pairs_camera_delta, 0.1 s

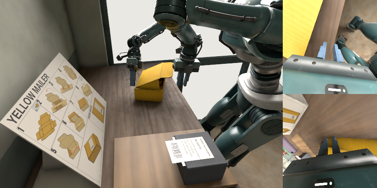R -44 -52 865, -5 100 4, 17 -3 98, 13. L 195 -52 828, -7 82 57, 99 2 10, 22. Base. Camera 1296, -3 -85 -53

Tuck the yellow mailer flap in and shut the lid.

R: position x=+3 y=+0 z=+0 rotation rx=+0.0 ry=+0.0 rz=+0.1 | L: position x=+3 y=-4 z=-4 rotation rx=-2.2 ry=+12.1 rz=+6.3 | base forward=+0 left=+0 turn_left=+0.0
